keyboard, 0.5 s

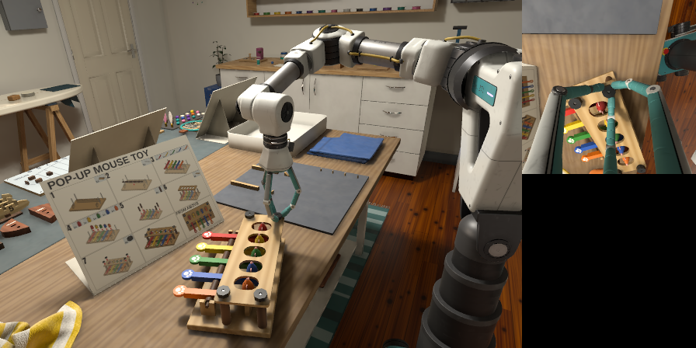R 23 505 786, 0 100 0, 50 0 -86, 20, tips 0 -16 198, 16 3 198, -11 13 198. Base. Camera 612, -2 44 90, 100 4 0

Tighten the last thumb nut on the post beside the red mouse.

> f1 w1 e3 x15 thumb 1 0 -1 index -2 5 0 middle -3 -4 0
